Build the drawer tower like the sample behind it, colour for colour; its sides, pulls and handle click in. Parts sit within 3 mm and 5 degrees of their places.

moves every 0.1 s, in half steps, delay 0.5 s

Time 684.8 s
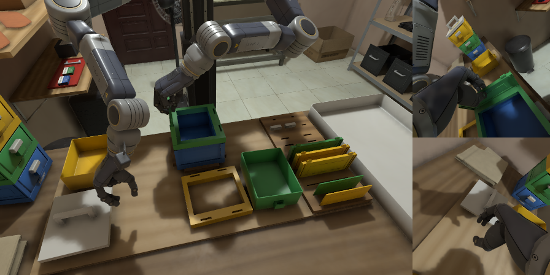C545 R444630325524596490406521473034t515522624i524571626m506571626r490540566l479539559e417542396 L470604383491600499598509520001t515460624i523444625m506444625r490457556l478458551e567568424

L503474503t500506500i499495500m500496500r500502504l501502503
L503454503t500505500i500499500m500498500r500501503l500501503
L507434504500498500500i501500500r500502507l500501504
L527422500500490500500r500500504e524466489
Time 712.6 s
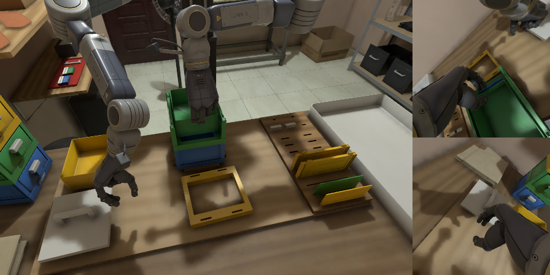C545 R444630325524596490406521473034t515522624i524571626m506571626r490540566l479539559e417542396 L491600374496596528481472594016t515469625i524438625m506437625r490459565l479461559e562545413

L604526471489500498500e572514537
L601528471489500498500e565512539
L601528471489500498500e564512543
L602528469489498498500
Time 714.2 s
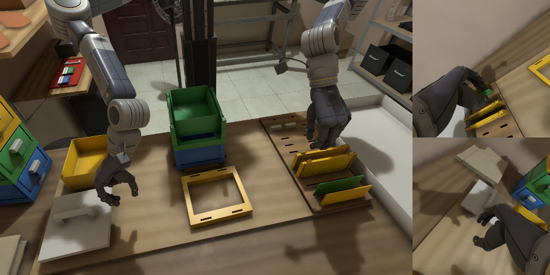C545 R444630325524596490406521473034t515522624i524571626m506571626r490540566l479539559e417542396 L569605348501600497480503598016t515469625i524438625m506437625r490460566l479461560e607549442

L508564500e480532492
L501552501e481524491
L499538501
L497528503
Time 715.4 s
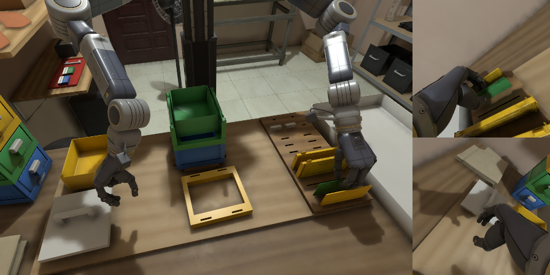C545 R444630325524597490406521473034t515522624i524571626m506571626r490540566l479539559e417542396 L593635340503599488480512597016t515469625i524438625m506437625r490460566l479461560e603563446

Lt500494500i500504500m500505500
Lt500494500i500504500m500505500
Lt500495500i500504500m500505500
Lt500494500i500504500m500505500
L499492501t500498499i500505500m500500499
L499480501t500497499i499501500m500502499
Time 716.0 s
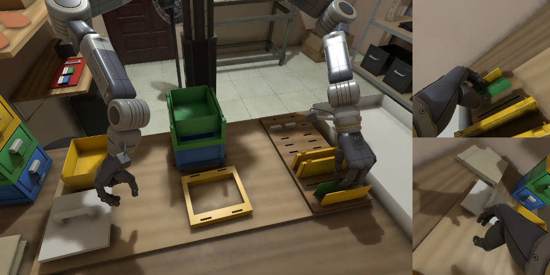C545 R444630325524597490406521473034t515522624i524571626m506571626r490540566l479539559e417542396 L593635340503599488479512597009t515465625i524441625m506441625r490460566l479461560e603564446

L499464501t501490497i498503499m499505498r500500499l500500499
L497446503t502484494i498505497m499508497r500500497l501500497
L488428508t502480492i498508496m499509495e517468502
L469412513r500500497l501499497e520460502
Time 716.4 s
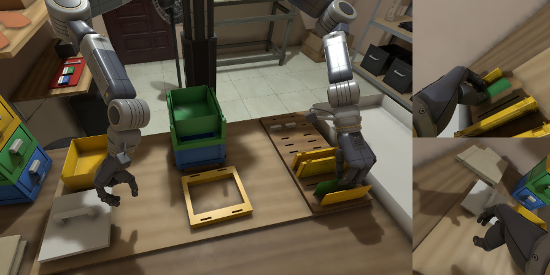C545 R444630325524597490406521473034t515522624i524571626m506571626r490540566l479539559e417542396 L593635340503599488480512597001t515461625i524445625m507445626r490460566l479461560e603564446

L448412518r500500497l501499497e515462498
L429424521501500499500t502482493m499509496
L413436523r500500497l500500498
L403444525501500499500
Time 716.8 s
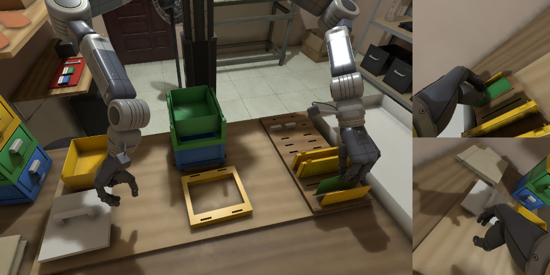C545 R444630325524597490406521473034t515522624i524571626m506571626r490540566l479539559e417542396 L593628340503599488479512597000t515460625i523445626m506446626r490460565l479461558e605561447

L402452526500500497500r500499497l500500498e485478467
L403452528
L403452528501502499500
L403452528t501482493r499499498l500499499
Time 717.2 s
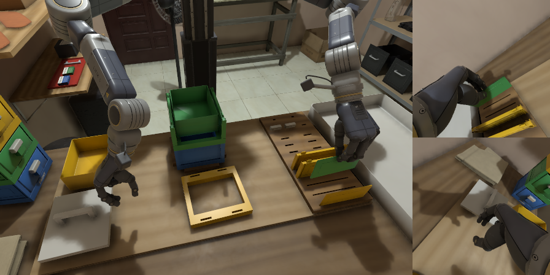C545 R444630325524597490406521473034t515522624i524571626m506571626r490540566l479539559e417542396 L583611343503599488479513597000t515459624i523445625m506446625r490460561l479460555e608553447

L403452528501500499500e460476449
L403452528501500499500e453472445
L401452528501500499500r500498499l500499499e447474445
L402452529501500499500e438472446
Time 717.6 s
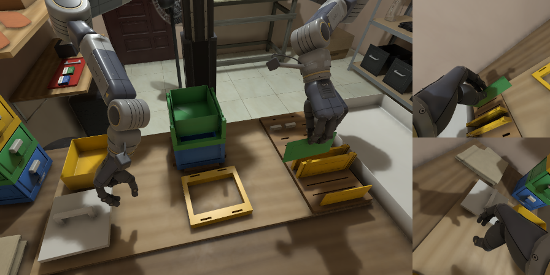C545 R444630325524597490406521473034t515522624i524571626m506571626r490540566l479539559e417542396 L562599348505599488480513597000t515459625i523445625m505446625r491459558l479460553e606550441

L403452528500500497500
L403452528500502497500
L403452528
L405452529501500499500e419470461
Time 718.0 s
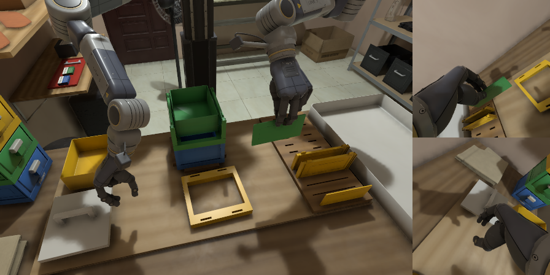C545 R444630325524597490406521473034t515522624i524571626m506571626r490540566l479539559e417542396 L541589354506599488480513597000t514459624i523446625m505446625r490458556l478459552e598545431

L405464529e412468465
L403486528501500499500
L422516523
L454544515
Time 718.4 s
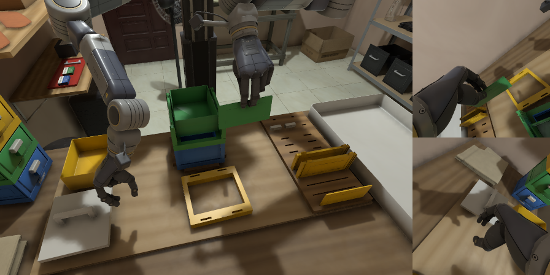C545 R444630325524596490406521473034t515522624i524571626m506571626r490540566l479539559e417542396 L519579359508599489481513597000t514459624i523446625m505446625r490457556l478458551e584540420

L482554508
L499540504
L502524504e501508501
L502514504
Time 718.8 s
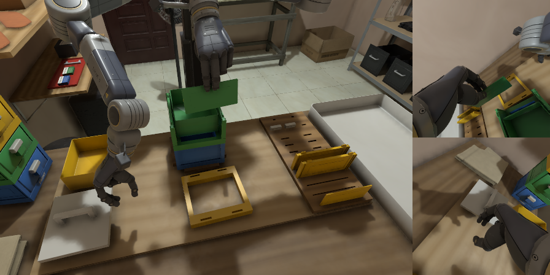C545 R444630325524596490406521473034t515522624i524571626m506571626r490540566l479539559e417542396 L498572365509599490481512597000t514459624i523446625m505446625r490457556l478458551e565534413

L500508503
hold
hold
hold
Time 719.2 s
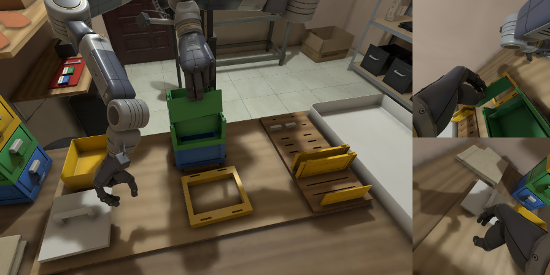C545 R444630325524596490406521473034t515522624i524571626m506571626r490540566l479539559e417542396 L491581367509599490481512597000t514459624i523446625m505446625r490457556l478458551e559540412

Lt500483493
hold
L503498503501502499500
L501496501508508497500
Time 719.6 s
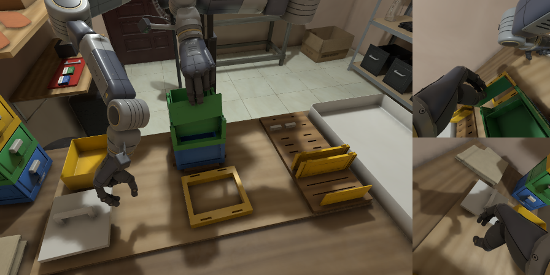C545 R444630325524596490406521473034t515522624i524571626m506571626r490540566l479539559e417542396 L491584367509599490481512597000t514459624i523446625m505446625r490457556l478458551e559540412

L501498501510508498500
L503502503
L503506503
L502510504
L500512503
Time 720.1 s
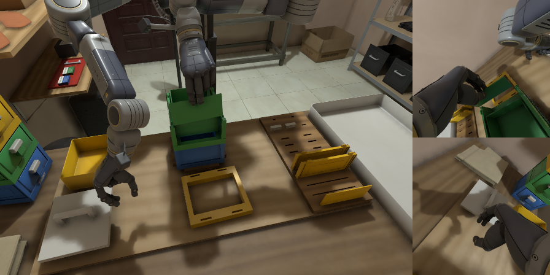C545 R444630325524596490406521473034t515522624i524571626m506571626r490540566l479539559e417542396 L491584367509599490482511598000t514459624i523446625m505446625r490457556l478458551e559540412

L500514503
L500512503
L500508503500500503500
L503506503499500504500
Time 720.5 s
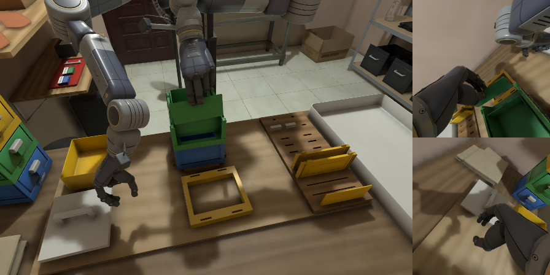C545 R444630325524596490406521473034t515522624i524571626m506571626r490540566l479539559e417542396 L491584367510599494485507599000t514459624i523446625m505446625r490457556l478458551e560540412

L507504504498500509500
L509506505498500509500
L507508504499500507500
L506508503500500506500
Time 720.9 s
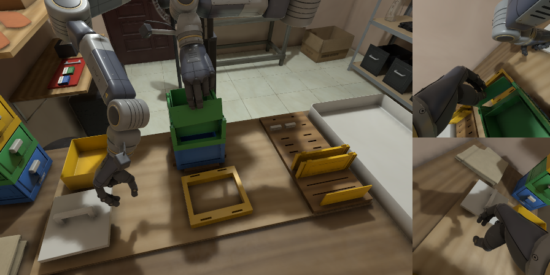C545 R444630325524596490406521473034t515522624i524571626m506571626r490540566l479539559e417542396 L491587367510599494485507599000t514459624i523446625m505446625r490457556l478458551e560542412

L503504503
hold
hold
L500508503e499496499
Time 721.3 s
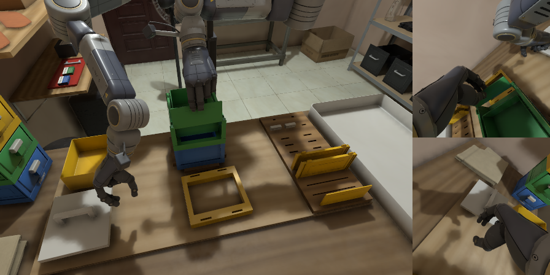C545 R444630325524596490406521473034t515522624i524571626m506571626r490540566l479539559e417542396 L492589367505600493485508599000t514459624i523446625m505446625r490457556l478458551e563544413

L500518503500498500500
L503528503
L503538503
L503544503
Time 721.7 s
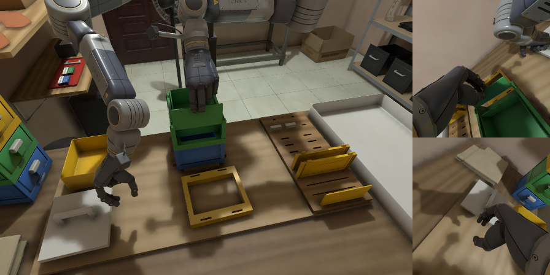C545 R444630325524596490406521473034t515522624i524571626m506571626r490540566l479539559e417542396 L492590367502600493485507599000t514459624i523446625m505446625r490457556l478458551e564545414

L502544504
L500536503
L501526501
L503514503
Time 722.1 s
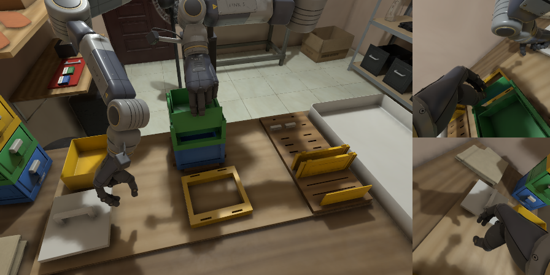C545 R444630325524596490406521473034t515522624i524571626m506571626r490540566l479539559e417542396 L492594367503600494484507598000t514459624i523446625m505446625r490457556l478458551e564546414

hold
L502502504
hold
Lt500487496i499506498m500507497
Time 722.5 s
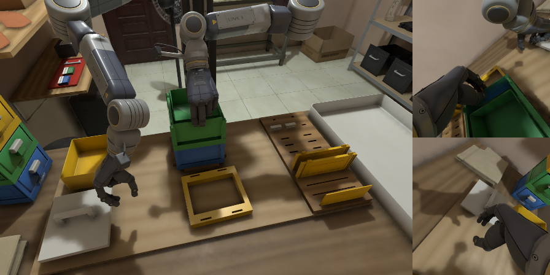C545 R444630325524596490406521473034t515522624i524571626m506571626r490540566l479539559e417542396 L492603367503600494484507598000t514459624i523446625m505446625r490457556l478458551e563551415

Lt500496499i500502499m500502499
Lt500501500i500499500m500499500
Lt500502500i500498500m500498500
Lt500503500i500497500m500497500
Lt500504500i500496500m500496500
Lt501506500i500494500m500495500r500502504l500501504
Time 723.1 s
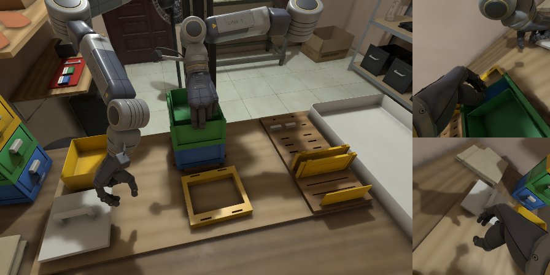C545 R444630325524596490406521473034t515522624i524571626m506571626r490540566l479539559e417542396 L492605367502600493484507598000t514459625i523446625m506446625r490457556l478458551e563552415

Li500497501l500501503
Lr500502507l501502506
Li500501500m501499500r500500504l500501503
L501496501r500500504l500500503
L501488501r500500502l500500502e503488497
